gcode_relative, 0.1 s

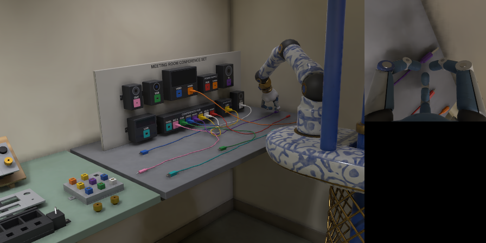R 556 -494 34, 4 -57 -82, -84 -46 28, 19, tips 0 -18 132, 15 9 133, -15 9 133. Base. Camera -556 1262 526, 71 -65 -26, -69 -73 -5

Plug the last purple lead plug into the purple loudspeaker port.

G91 G1 X0.4 Y-2.0 Z-1.5 A0.0 B0.0 C-0.1 S19.7
